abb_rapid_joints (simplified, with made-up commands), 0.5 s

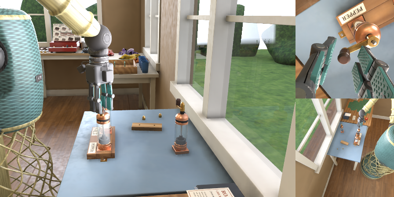R joints 155 40 22 134 -62 -53 93, 521 -242 1008, 1 0 -100, 60 80 0, 39. Torso joints 613. Base. Camera 711 -1111 1310, -3 95 -30, 100 4 1
MoveAbsJ [155.2,40.4,22.3,134.5,-62.4,-52.9,92.9], v10, fine, tool0;
g_MoveTo 38.7;
Set_torso [613.4];
Set_base [0.0,0.0,0.0];

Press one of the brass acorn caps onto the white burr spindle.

MoveAbsJ [155.6,38.2,27.3,131.6,-56.7,-56.2,91.3], v100, fine, tool0;
g_MoveTo 38.2;
